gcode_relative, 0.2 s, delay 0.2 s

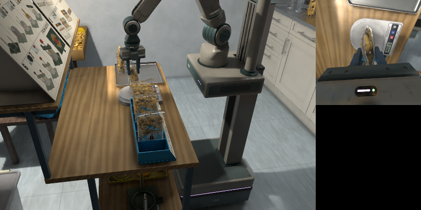R 497 87 151, 0 0 -100, -98 -18 0, 35. Base. Camera 601 1286 747, -16 -82 -55, -98 18 1

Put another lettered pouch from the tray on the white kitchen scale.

G91 G1 X0.0 Y0.0 Z0.0 A0.0 B0.0 C0.0 S62.5
